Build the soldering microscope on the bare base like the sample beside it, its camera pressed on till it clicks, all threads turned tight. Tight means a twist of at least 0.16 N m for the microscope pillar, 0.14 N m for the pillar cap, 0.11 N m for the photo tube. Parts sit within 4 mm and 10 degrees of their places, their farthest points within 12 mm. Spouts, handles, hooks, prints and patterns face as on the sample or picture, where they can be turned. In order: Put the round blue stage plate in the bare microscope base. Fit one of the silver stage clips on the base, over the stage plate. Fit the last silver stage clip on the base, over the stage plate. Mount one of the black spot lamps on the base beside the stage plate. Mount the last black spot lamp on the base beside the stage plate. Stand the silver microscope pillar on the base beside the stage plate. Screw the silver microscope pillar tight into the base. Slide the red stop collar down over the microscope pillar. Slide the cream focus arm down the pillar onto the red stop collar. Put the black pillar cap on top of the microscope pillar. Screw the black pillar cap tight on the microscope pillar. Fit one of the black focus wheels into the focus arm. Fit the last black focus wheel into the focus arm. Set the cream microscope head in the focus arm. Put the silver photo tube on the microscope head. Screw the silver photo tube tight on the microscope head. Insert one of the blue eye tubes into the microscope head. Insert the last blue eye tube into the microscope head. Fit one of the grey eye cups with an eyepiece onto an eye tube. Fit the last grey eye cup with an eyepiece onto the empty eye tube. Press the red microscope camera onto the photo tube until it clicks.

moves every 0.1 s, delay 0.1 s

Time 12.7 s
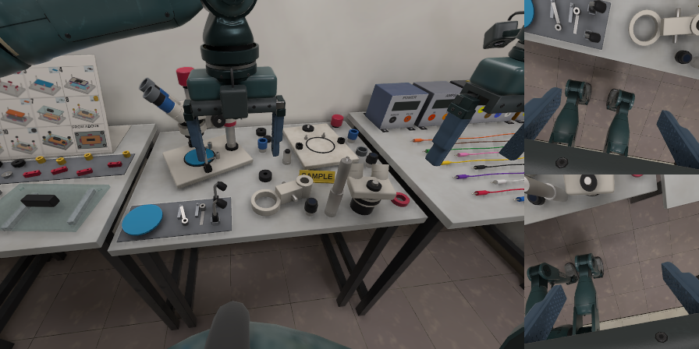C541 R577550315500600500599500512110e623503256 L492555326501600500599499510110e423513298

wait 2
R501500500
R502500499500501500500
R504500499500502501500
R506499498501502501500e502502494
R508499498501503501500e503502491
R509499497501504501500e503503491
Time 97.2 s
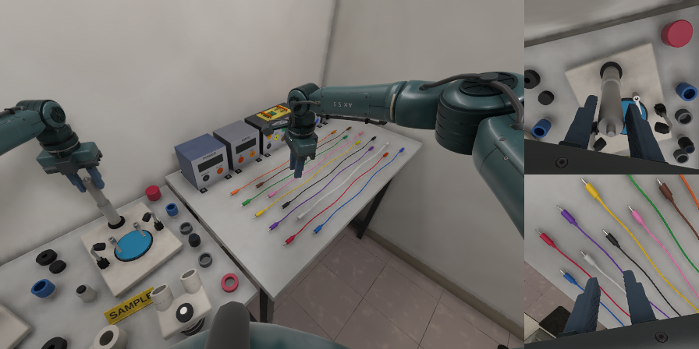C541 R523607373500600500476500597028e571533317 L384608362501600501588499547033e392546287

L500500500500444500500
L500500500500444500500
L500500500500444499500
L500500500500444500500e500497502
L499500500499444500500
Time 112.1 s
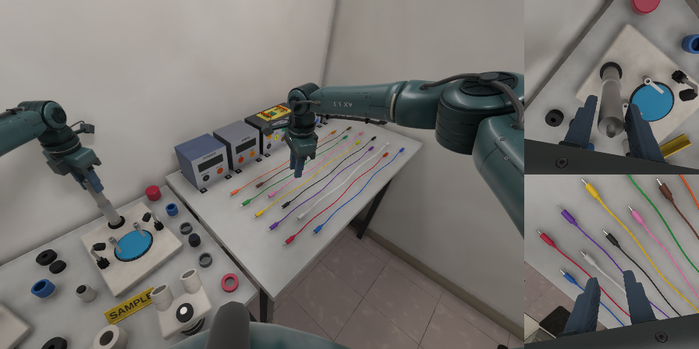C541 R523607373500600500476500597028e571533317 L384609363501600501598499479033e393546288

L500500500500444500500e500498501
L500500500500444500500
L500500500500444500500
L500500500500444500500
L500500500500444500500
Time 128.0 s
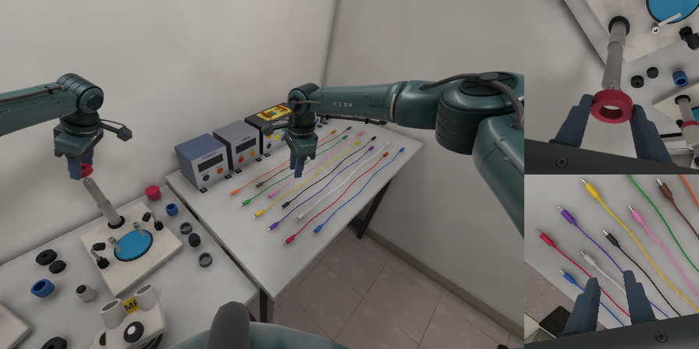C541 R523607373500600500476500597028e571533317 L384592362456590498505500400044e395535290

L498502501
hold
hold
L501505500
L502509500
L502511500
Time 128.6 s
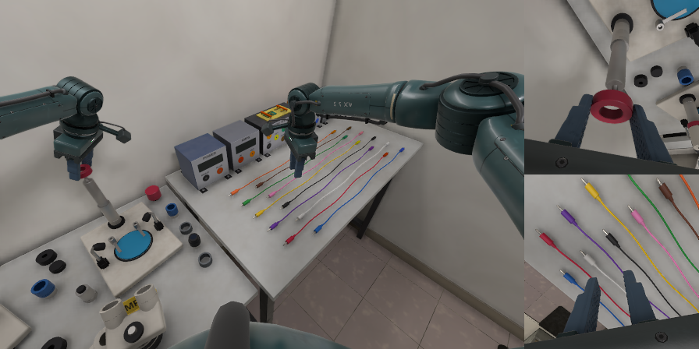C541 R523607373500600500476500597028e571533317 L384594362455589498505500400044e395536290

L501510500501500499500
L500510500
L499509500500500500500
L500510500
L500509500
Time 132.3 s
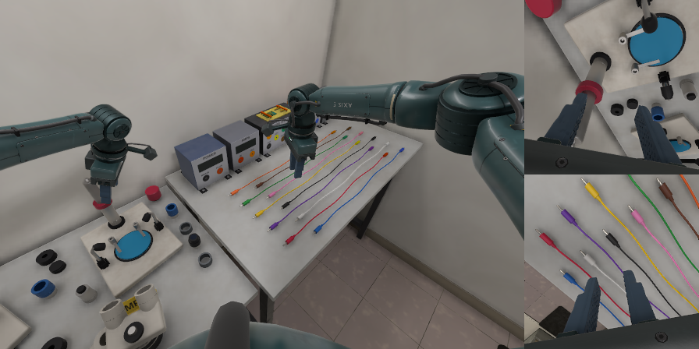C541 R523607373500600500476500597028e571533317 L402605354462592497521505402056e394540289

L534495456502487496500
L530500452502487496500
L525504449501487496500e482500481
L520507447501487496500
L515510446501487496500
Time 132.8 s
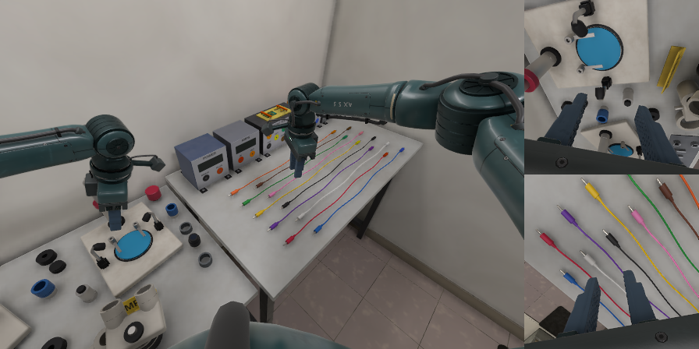C541 R523607373500600500476500597028e571533317 L418604328470595492545507411056e383539279

L511513445501487496500
L506515445501487496500
L502517445500487496500
L498520446500487496500e481505465
L494522447500487497500
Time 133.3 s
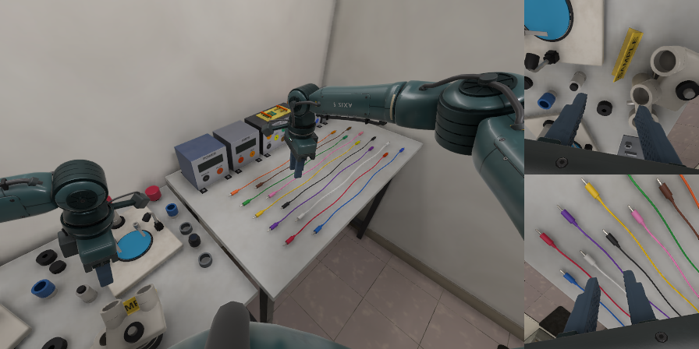C541 R523607373500600500476500597028e571533317 L421611302477597489563506422056e375542266

L491524450500487497500
L489527452500487497500
L487531456500487497500
L486536462499487497500
L488534472499489498500
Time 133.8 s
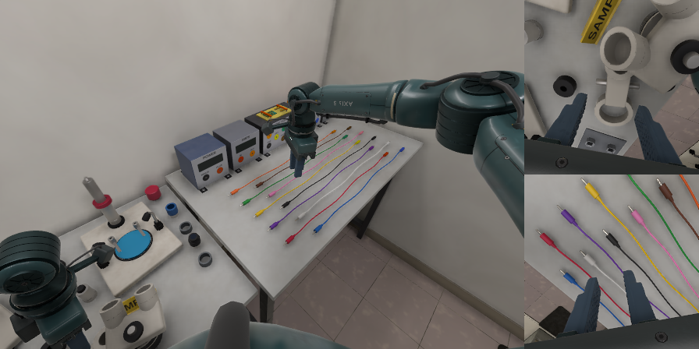C541 R523606373500600500476500597028e571532317 L415625278486598485579502439056e367545245

L492528483500492499500
L497517493500496499500
L499508498
hold
L500500500
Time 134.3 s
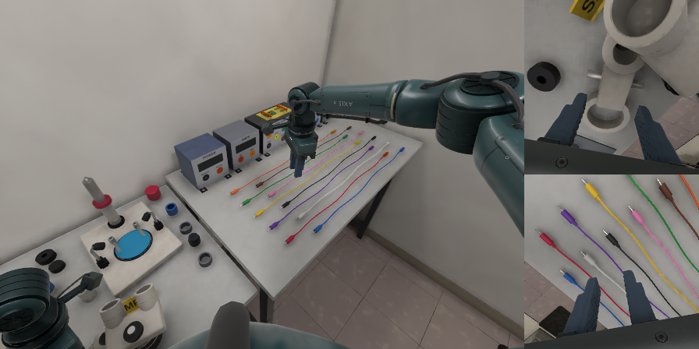C541 R523606373500600500476500597028e571532317 L412635272489598483585500447056e366547238

hold
L500503499500499500500
L500510498
L499519496
L497526495
L497526495
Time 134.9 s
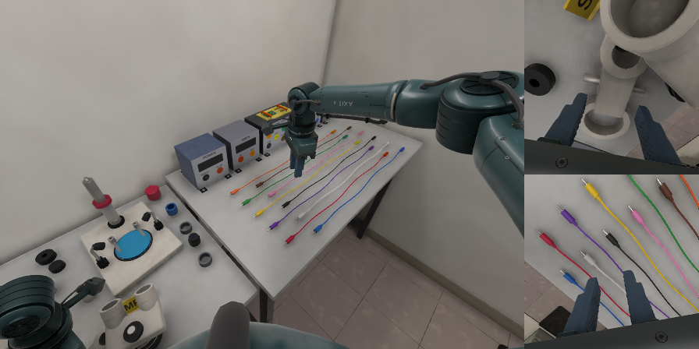C541 R523606373500600500476500597028e571532317 L411642270489598483585500448056e366550240

L498521496e502504508
L499512497
L499505499
hold
hold
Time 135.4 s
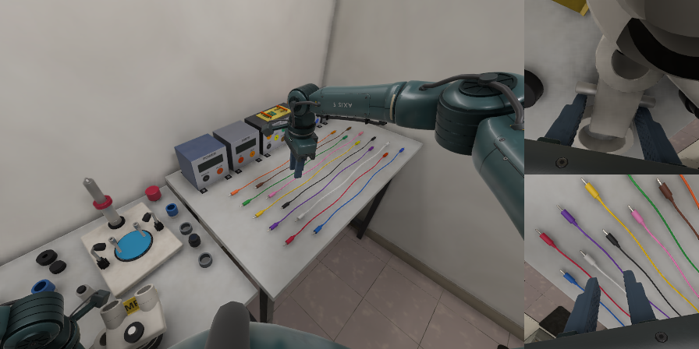C541 R523607373500600500476500597028e571533317 L411649269490598483585500448056e367552242

hold
L500500500500500500460
L500500500500500500460
L500500500500500500460
L500500500500500500460
L500500500500500500490
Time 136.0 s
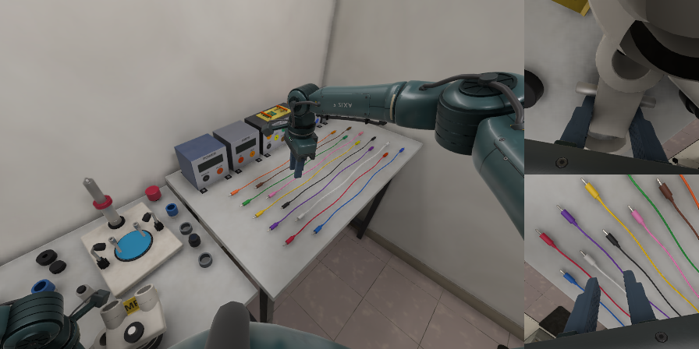C541 R523607373500600500476500597028e571533317 L411649269490598483585500448038e367552242

L500500500500500500490
L500500500500500500490
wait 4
L500497500
L499493500
L495490498499499500500
L489487497499497500500
L479481496498495500500
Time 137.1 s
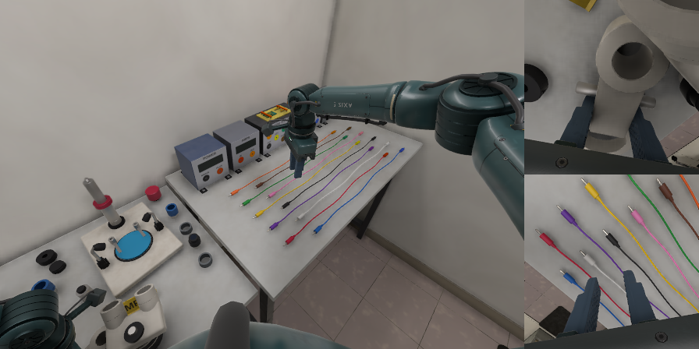C541 R523607373500600500476500597028e571533317 L408646268490598482586500449038e366550238

L473476498497492501500
L477470504496486501500
L485465511497481502500
L493462516498477502500
L498462519499474503500
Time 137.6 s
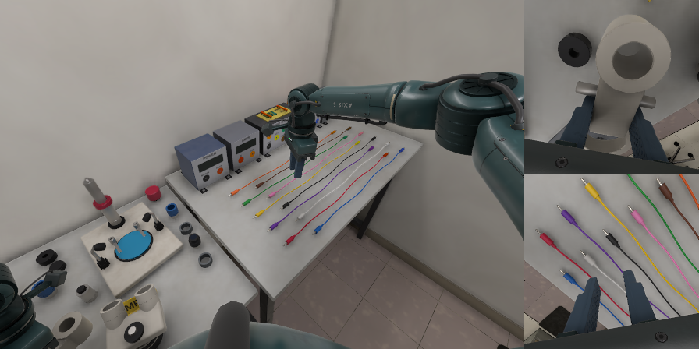C541 R523607373500600500476500597028e571533317 L399632270493597475595499470038e365545229

L502462521499472503500
L504463523499472503500
L505464524499473503500
L505465525499474503500
L506465525499475503500
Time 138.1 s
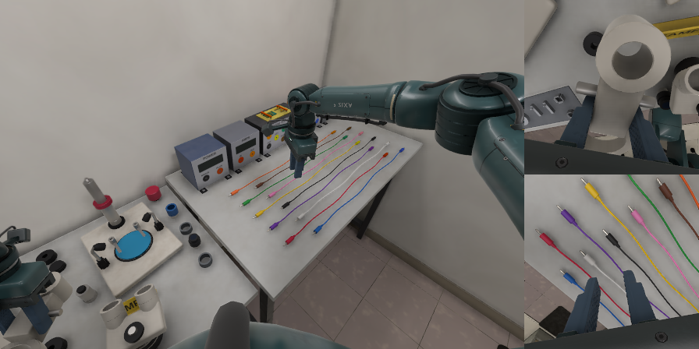C541 R523607373500600500476500597028e571533317 L400613282502596472598503519038e365543232

L506466526499476503500
Re500501500 L506466527499477503500e502492521
L506467528499477503500
L507468529500477503500
L507469529500478503500
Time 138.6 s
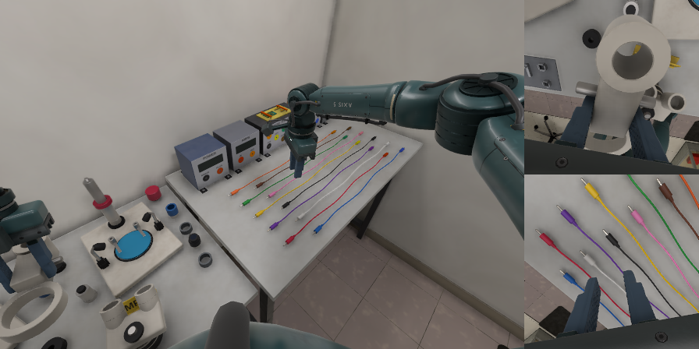C541 R523607373500600500476500597028e571533317 L404596295510595472581509558038e366540241

L506469531500480503500
L505470532500481502500
L504472533500481502500
L503473534500482501500
L502475536501485501500e511487525
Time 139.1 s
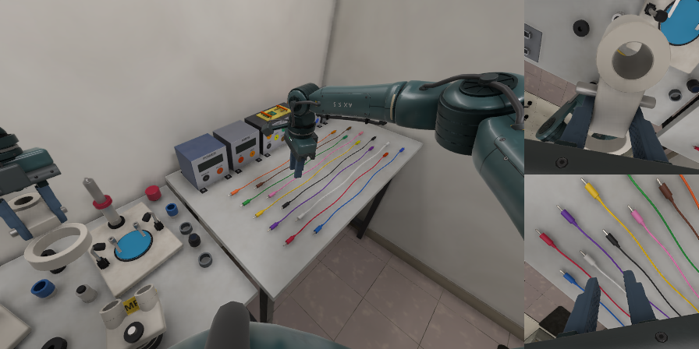C541 R523607373500600500476500597028e571533317 L407579313517596476552512585038e371535257

L501478537502489501500
L499482539503496501500
L496487540503502500500
L492495540503506500500
L489503539504507500500
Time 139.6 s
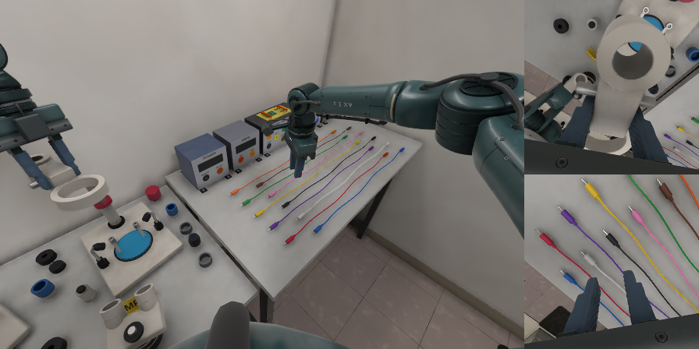C541 R523607373500600500476500597028e571533317 L406571332519596481545509589038e377531268

L487513536505508500500
L485522531505508499500
L486530525504509500500
L487534520504509500500e510512512
L491530514504507500500e506510507
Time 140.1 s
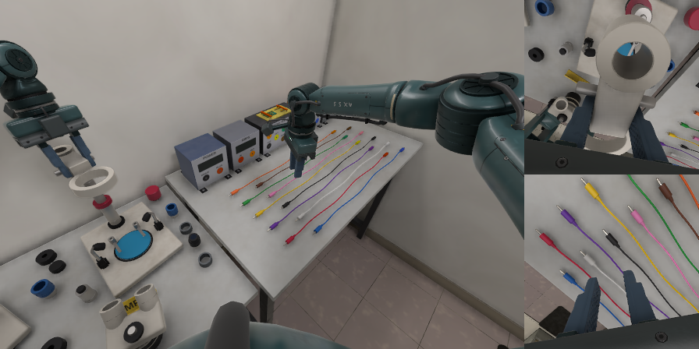C541 R523607373500600500476500597028e571533317 L400582348518597485557502582038e386534281

L494523508504505500500e501508502
L498513503e500505502
L499504501e500501500
hold
hold
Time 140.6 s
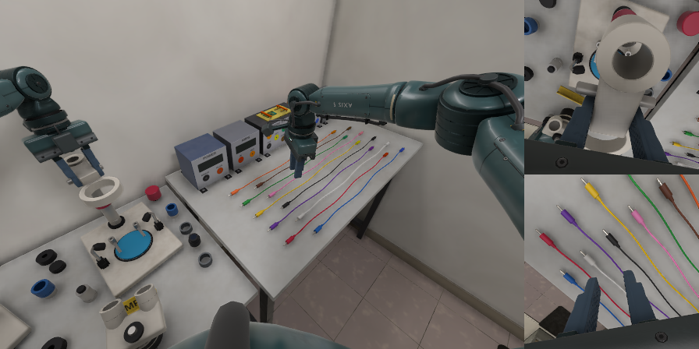C541 R523607373500600500476500597028e571533317 L398590352517598488562499578038e388538283

hold
hold
L499502500500501500500
L499506500
L500508500
L500508500
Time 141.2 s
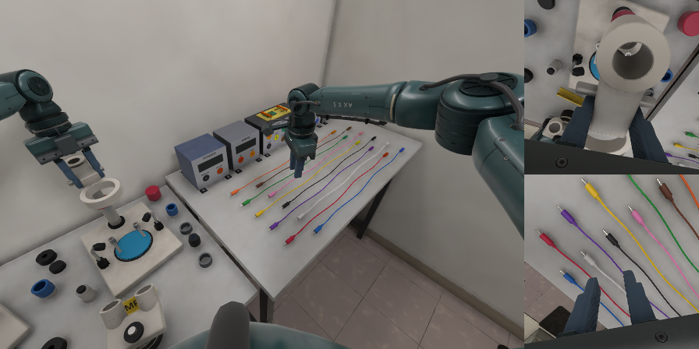C541 R523607373500600500476500597028e571533317 L397593352517598488563499578038e388539283

L500507500
L500508499
L500508500
L500507500
L500504500
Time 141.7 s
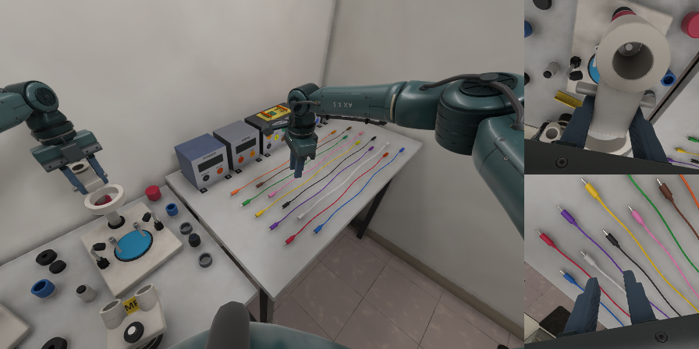C541 R523607373500600500476500597028e571533317 L397597352517598488563499578038e388540283

hold
hold
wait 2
L500504500
L500511500
L500520500
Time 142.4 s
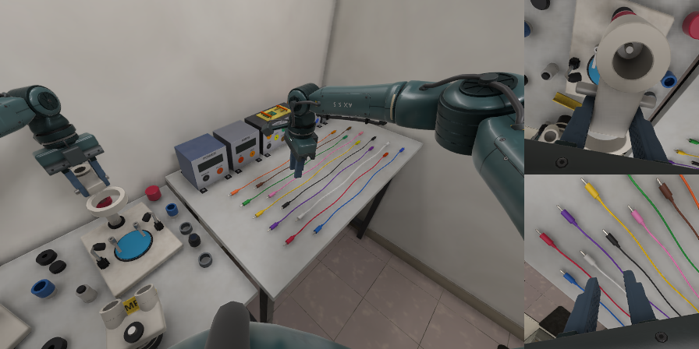C541 R523607373500600500476500597028e571533317 L397600351517598488563499578038e387541283

L500525500
L500529500
L500528500
L500520500
L500511500
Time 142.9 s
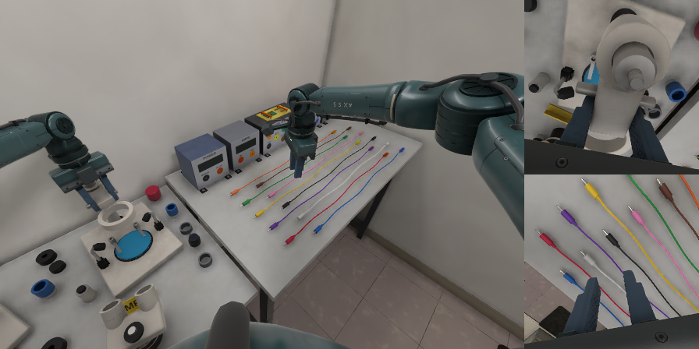C541 R523607373500600500476500597028e571533317 L397615351517598488563499578038e389549284

L500504500
hold
hold
L500500500500500500512
hold
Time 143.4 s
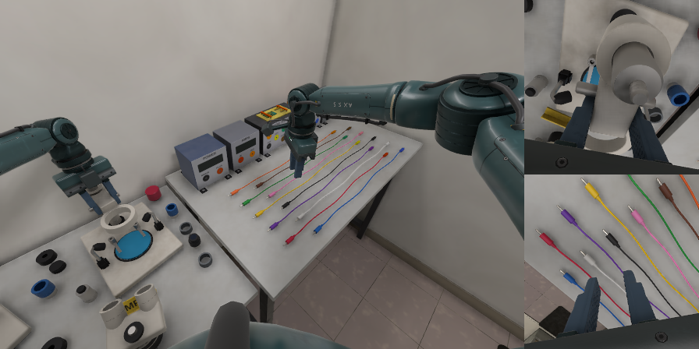C541 R523607373500600500476500597028e571533317 L397616352517598488563499578042e389549284

hold
hold
L500499500
L499496500e500495502
L498488501
L496479503
